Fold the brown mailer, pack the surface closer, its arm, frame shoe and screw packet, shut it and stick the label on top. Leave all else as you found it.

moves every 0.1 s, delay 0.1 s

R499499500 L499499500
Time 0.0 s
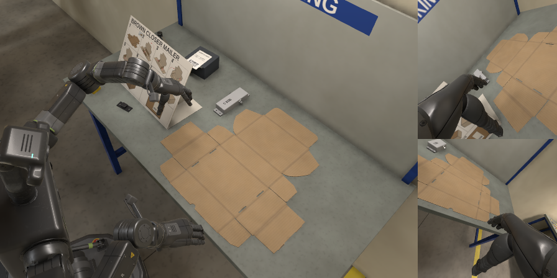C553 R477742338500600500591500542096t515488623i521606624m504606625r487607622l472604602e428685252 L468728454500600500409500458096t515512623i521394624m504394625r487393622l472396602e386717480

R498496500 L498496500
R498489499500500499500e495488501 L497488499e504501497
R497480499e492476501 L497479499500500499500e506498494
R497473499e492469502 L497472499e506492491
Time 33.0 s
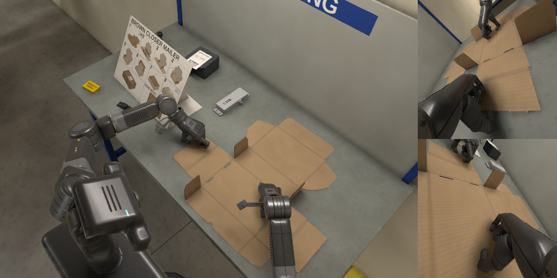C553 R546780384501600501503499600028t516517607i516577607m506544575r490540566l479539559e548753285 L486780448507600498407507536030t514485607i516423607m506456574r490460566l479461559e394736425

L504499496497500493500t502498499
Rt501499500 L503497496495500487500t503497499
L503497497496500489500
L503499497t504496499
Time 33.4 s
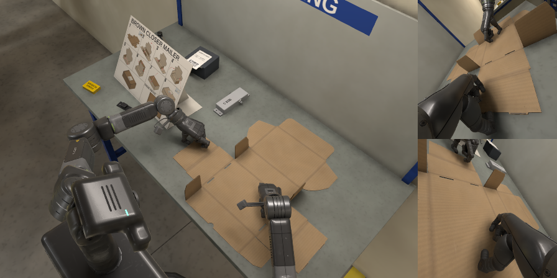C553 R546780384501600500503499600028t515516607i516576607m506544575r490540566l479539559e548753285 L487779447517598494408519536030t514485607i516423607m506456574r490460566l479461559e391737424

Rt502499500i500501501
L504500496499500499500t504496498
Ri500502501 L504498496498500496500
L503496496496500493500t503496498
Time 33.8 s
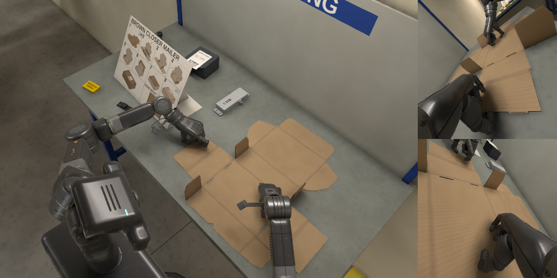C553 R546780384501600500503499600028t515517607i516576607m506544575r490540566l479539559e548753285 L487778447520598493409521536029t516484607i516423607m506456574r490460566l479461559e390738424

L502494497496500491500
Rt503499500 L503492497496500490500
L504488496495499487500t503497498
Ri499503501 L504483495493500484500
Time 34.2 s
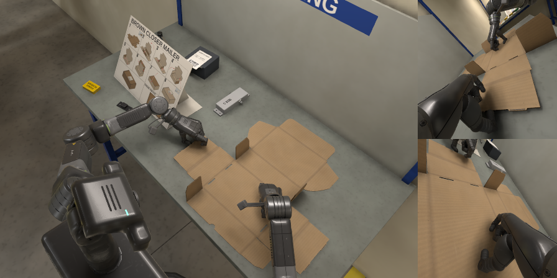C553 R546780384501600500503500600028t515517607i516576607m506544575r490540566l479539559e548753284 L487776447532594488413535534028t516483607i516423607m506456574r490460566l479461559e388740422

Ri499503502 L504481494493500484500t501499499
L503479497494499485500t498502501
L505479495495499487500t497503501e495504496
L506480494497500491500
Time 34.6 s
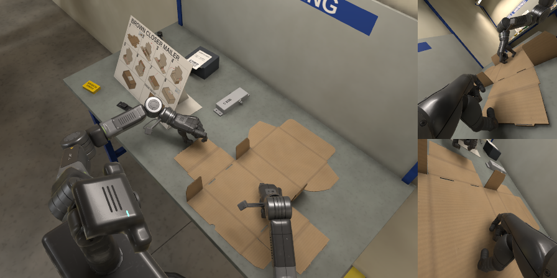C553 R546780384500600501503499600028t516517606i516576607m506544575r490540566l479539559e548753285 L490767445552583480423556530026t518481606i516423607m506456574r490460566l479461559e385743419

L502487498500500500500
Ri499503502 L496497505503500509500
Rt503498501 L489513513505500514500
L486526517506500515500
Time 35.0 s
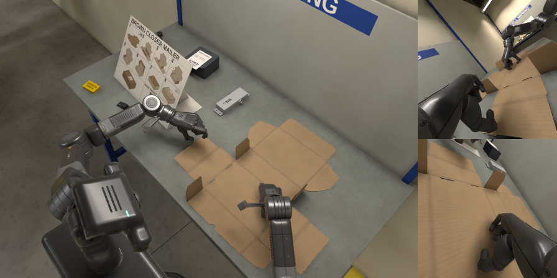C553 R546780384500600501503499600028t516517606i516576607m506544575r490540566l479539559e548753285 L489764445549585481421553530028t516483606i516423607m506456574r490460566l479461559e385740421

Ri499504502 L491530511505500512500
L499526502503500508500
L508515492499500499500
L514504485497500492500
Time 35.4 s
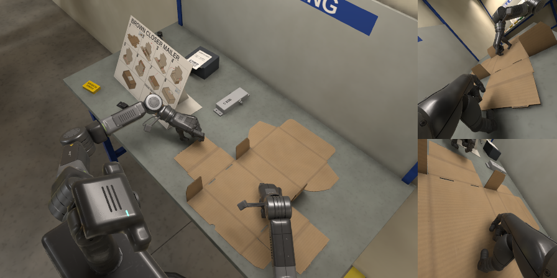C553 R546780384501600501503499600028t516517607i516576608m506544575r490540566l479539559e548753285 L486776449537592486414540533028t516483606i516423607m506456574r490460566l479461559e387741421

L515497483496500489500
L514495484496500489500
Ri499505501 L512492487497500492500
Rt504499500 L510490490498500495500e500501499
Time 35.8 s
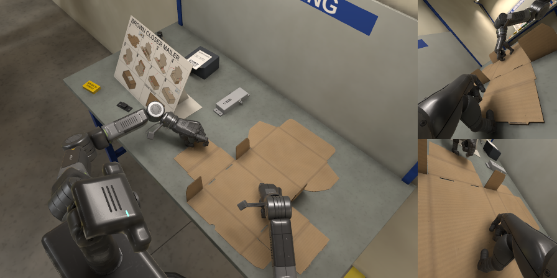C553 R546780384501600501503499600028t516517607i516576608m506544575r490540566l479539559e548753285 L492774442550585481421553530028t515483606i516423607m506456574r490460566l479461559e387746418

L506492495
L503496498
Ri499503502
hold
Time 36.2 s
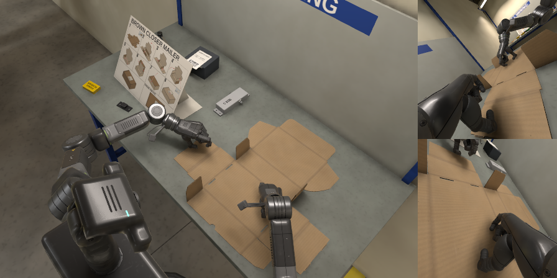C553 R547780384501600501503499600029t516517607i516578607m506544575r490540566l479539559e548753285 L494772440552583480423556530028t516483606i516423607m506456574r490460566l479461559e387745419

hold
Rt503498500i499502502 L502491498
L504482496
L509470492
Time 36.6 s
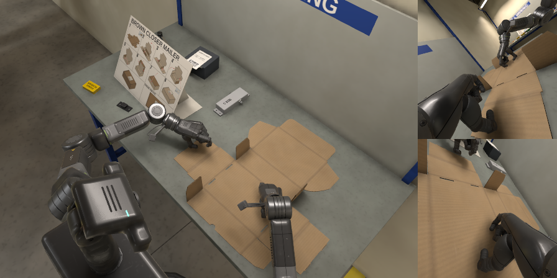C553 R547780384501600501503499600029t516517607i516578608m506544575r490540566l479539559e548753285 L494768439552583480423556530028t516483606i516423607m506456574r490460566l479461559e387744419

L514462487
L519460482
Ri500502502 L522463477501500502500
L527468472502500506500
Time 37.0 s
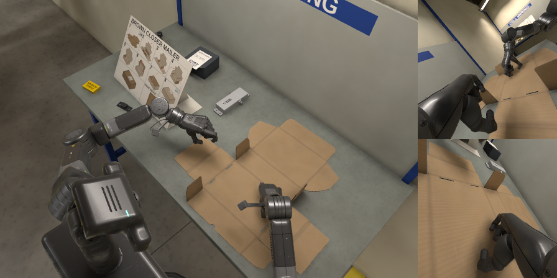C553 R547780384501600501503499600029t516517607i516578608m506544575r490540566l479539559e548753285 L501753432551584480422555530028t516483606i516423607m506456574r490460566l479461559e389739422

L530472471503500509500e525483514
Rt502499500i499501502 L529479472504500510500e529483513
L525484476504500509500e528486510
L515491485
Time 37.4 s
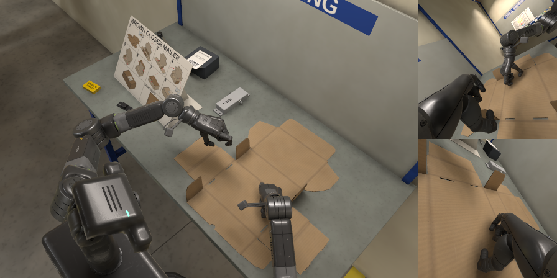C553 R547780384500600501503499600029t516517607i516577608m506544575r490540566l479539559e548753285 L512745421539591485415542533028t516483606i516423607m506456574r490460566l479461559e401733427

L503496496501500502500
Ri500501501 L487498513500500502500
L475496527501500503500
L468495534502500504500
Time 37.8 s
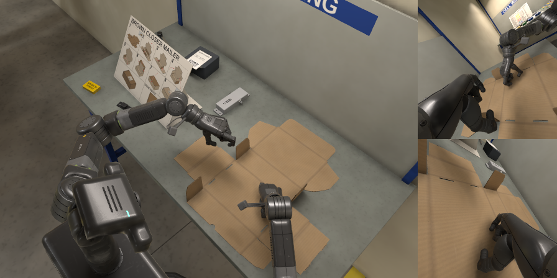C553 R547780384500600501503499600029t516517607i516578608m506544575r490540566l479539559e548753285 L508743425536592486414539533028t516483606i516423607m506456574r490460566l479461559e399731428

Rt501499500 L469494531502499505500
L480491512501494507500
L494488491501488508500
L502490477502485509500
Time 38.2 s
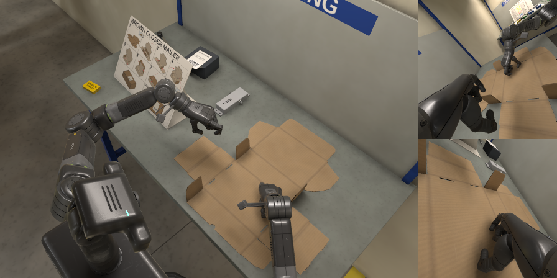C553 R546780384500600501503499600029t516517607i516577608m506544575r490540566l479539559e548753285 L499740431529595491408530526028t516483606i516423607m506456574r490460566l479461559e393726428

Ri500500501 L505494472503484510500
L507508465502487510500
L510521459501491509500
L511530458501494508500
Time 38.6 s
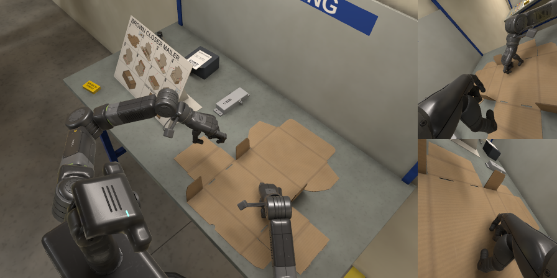C553 R546780384500600501503499600029t516517607i516578608m506544575r490540566l479539559e548753285 L501743418516599498402516510028t516483606i516423607m506456574r490460566l479461559e397724429

R498506497 L512532459501496507500e521510501
R501487494502499500500 L511534459500497506500
R503468488505498500500 L511533459500498506500
R504464472506495500500t499500500 L510533459500498507500
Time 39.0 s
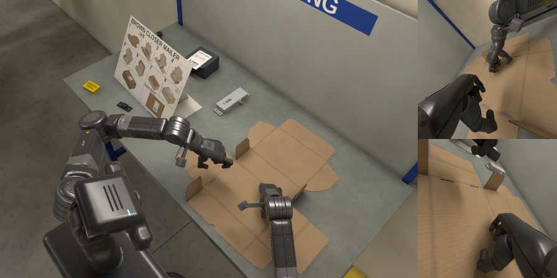C553 R547774382500600504502496600029t517516607i516578608m506544575r490540566l479539559e550752282 L505757402507600499400507505028t516483606i516423607m506456574r490460566l479461559e406730429

R501478454503491500500i500499499 L509535461501497506500
R500492443501490501500 L506542471501498504500
R499498442500490501500 L504544484500499502500
R499502442500489501500 L501536494
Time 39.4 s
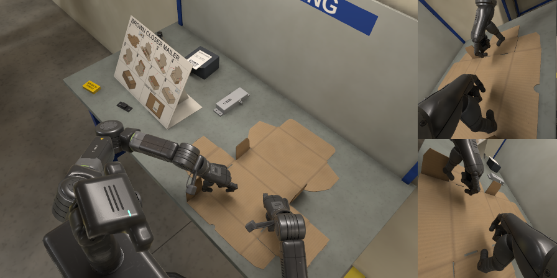C553 R547769362499600507489493599029t516516607i516577608m506544575r490540566l479539559e553750262 L508774390500600500400500502028t516483606i516423607m506456574r490460566l479461559e414739425

R500504444500489500500 L499521499
R506513448499492500500 L499512500
R512520455499494501500 L499510500
R510516472 L499509499
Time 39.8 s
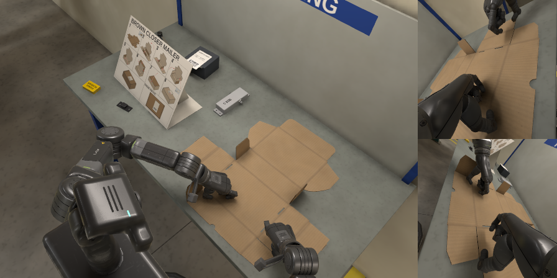C553 R550773341499600507477493597029t516516607i516577608m506544575r490540566l479539559e550745240 L508780389501600500400501502028t515482606i516423607m506456574r490460566l479461559e413742424

L499508500500500501500
hold
Lt502502501i500500501
hold
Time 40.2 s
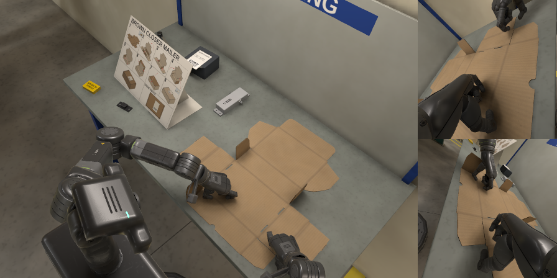C553 R551775338498600507476493597029t516516607i516577608m506544575r490540566l479539559e549745237 L508780389501600500400501502028t515482606i516423607m506456574r490460566l479461559e413742424

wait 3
Lt502502500
hold
R501500501 Lt503502501i500499502
hold
Li499498502
R500503501 Li499498501
R500511502
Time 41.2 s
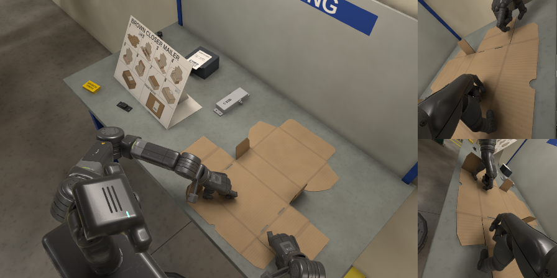C553 R551775338498600507476493597029t516516607i516577608m506544575r490540566l479539559e549745237 L508780389501600500400501502028t516483607i516424608m506456574r490460566l479461559e414742424

R499514503
R497511504 L499509500i499497501
R494506506
R491502509 Lt503502500
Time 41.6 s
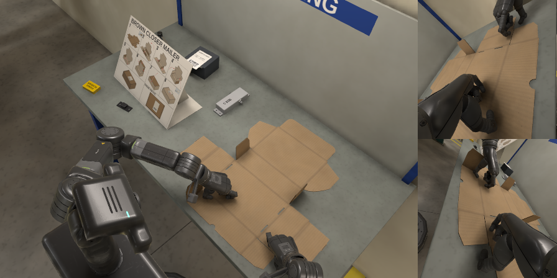C553 R550780339498600507476493597029t516516607i516577608m506544575r490540566l479539559e548747238 L508780389501600500400501502028t516483607i516424607m506456574r490460566l479461559e414742424

R492501509
Rt500501500
R498500503504499501500
R498498503512499503500t502503499 Lt504502500
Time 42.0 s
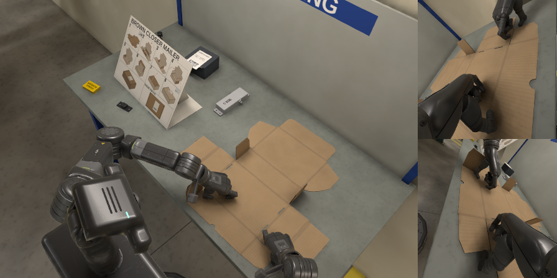C553 R548780341498600507476493597030t515515607i516577608m506544575r490540566l479539559e548748239 L508780389501600500400501502028t515483607i516424607m506456574r490460566l479461559e414742424

R498497503513500504500
R498498503508501503500 Li499496502
R498500504503500501500t503504498
hold
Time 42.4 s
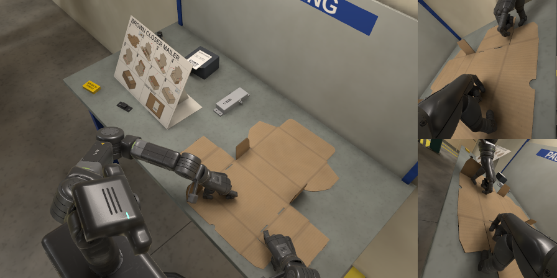C553 R548779341495598519476480595030t514515607i516577608m506544575r490540566l479539559e546748235 L508780389500600501400500502028t516483607i516424607m506456574r490460566l479461559e413742424

R497499504503500501500
R497497504506501502500t503504498
R497495504509501503500
R497494505510500503500t504505498
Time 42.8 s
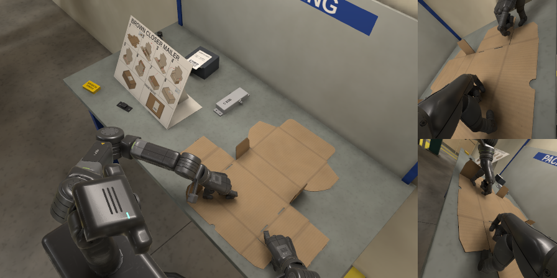C553 R548778341494597524476475594030t515515607i516577608m506544575r490540566l479539559e545748232 L508780389501600501400501502028t516483607i516424607m506456574r490460566l479461559e413742424

R496490505513500504500t504505497 Li499495502
R495486505516500505500 Lt505502500
R494481504517501505500e489502486
R493480506516501505500e490505490
